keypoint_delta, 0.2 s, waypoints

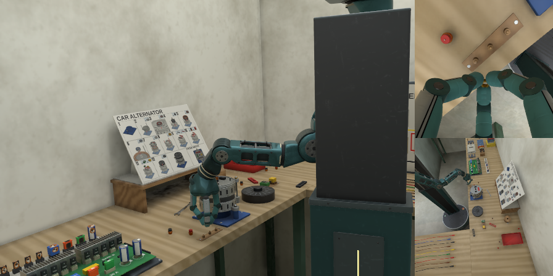R -33 490 1235, 0 100 0, 91 0 -42, 5, tips 0 -9 152, 10 6 152, -10 6 152. Base. Camera 552, -1 18 98, 100 6 0

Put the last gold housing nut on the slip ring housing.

R500500502505501497495501501t500509496i489494494m511493494 B556503568
